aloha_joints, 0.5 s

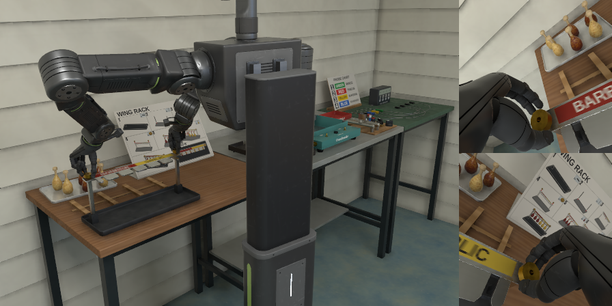R joints 94 -5 -122 109 50 -81 131, 394 84 1040, 0 -1 -100, 100 -7 0, 21, tips 13 22 104, 20 55 105, 6 56 105, -9 35 47, -18 35 43. L joints 49 103 -91 133 19 -47 92, 336 424 1040, 0 0 -100, -92 -40 0, 31, tips 13 -17 105, 20 -61 105, 5 -60 106, -8 -34 56, -18 -33 50. Torso joints 908. Base. Camera -999 740 1534, 80 -51 -32, -54 -84 -2
[0.859, 1.793, -1.581, 2.324, 0.330, -0.813, 1.611, 0.38, 0.013, -0.017, 0.105, 0.020, -0.061, 0.105, 0.005, -0.060, 0.106, -0.008, -0.034, 0.056, -0.018, -0.033, 0.050, 1.632, -0.086, -2.121, 1.908, 0.871, -1.416, 2.284, 0.26, 0.013, 0.022, 0.104, 0.020, 0.055, 0.105, 0.006, 0.056, 0.105, -0.009, 0.035, 0.047, -0.018, 0.035, 0.043, 0.908, 0.000, 0.000, 0.000]

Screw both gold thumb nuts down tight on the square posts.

[0.856, 1.796, -1.578, 2.318, 0.334, -0.792, 1.592, 0.10, 0.013, -0.023, 0.104, 0.020, -0.053, 0.105, 0.005, -0.054, 0.105, -0.008, -0.034, 0.055, -0.018, -0.033, 0.050, 1.639, -0.070, -2.130, 1.924, 0.843, -1.375, 2.247, 0.38, 0.013, 0.016, 0.104, 0.021, 0.062, 0.106, 0.006, 0.062, 0.106, -0.009, 0.035, 0.049, -0.018, 0.034, 0.043, 0.908, 0.000, 0.000, 0.000]
